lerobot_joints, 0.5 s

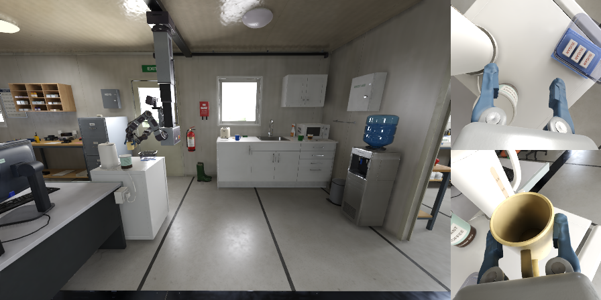R joints 110 14 64 107 13 34 125, 455 96 1042, 65 66 -37, 71 -70 0, 71. L joints 156 -6 -56 121 -68 -30 113, 347 298 1087, 34 -38 -86, -85 -50 -12, 72. Torso joints 480. Base. Camera -691 1996 1425, 0 -97 -24, -100 0 0
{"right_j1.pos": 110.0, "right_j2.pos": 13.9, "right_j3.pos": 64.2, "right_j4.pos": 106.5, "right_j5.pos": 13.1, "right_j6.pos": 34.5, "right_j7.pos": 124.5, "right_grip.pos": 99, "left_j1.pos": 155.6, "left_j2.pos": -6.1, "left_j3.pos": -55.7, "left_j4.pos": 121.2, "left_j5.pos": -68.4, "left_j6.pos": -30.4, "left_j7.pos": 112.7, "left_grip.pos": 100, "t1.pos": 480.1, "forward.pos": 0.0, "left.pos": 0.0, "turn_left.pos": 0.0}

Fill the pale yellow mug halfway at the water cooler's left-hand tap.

{"right_j1.pos": 117.5, "right_j2.pos": 18.1, "right_j3.pos": 68.9, "right_j4.pos": 133.3, "right_j5.pos": 33.1, "right_j6.pos": 52.2, "right_j7.pos": 148.0, "right_grip.pos": 86, "left_j1.pos": 155.5, "left_j2.pos": -6.1, "left_j3.pos": -55.6, "left_j4.pos": 121.2, "left_j5.pos": -68.3, "left_j6.pos": -30.1, "left_j7.pos": 112.6, "left_grip.pos": 100, "t1.pos": 481.2, "forward.pos": 0.0, "left.pos": 0.0, "turn_left.pos": 0.0}
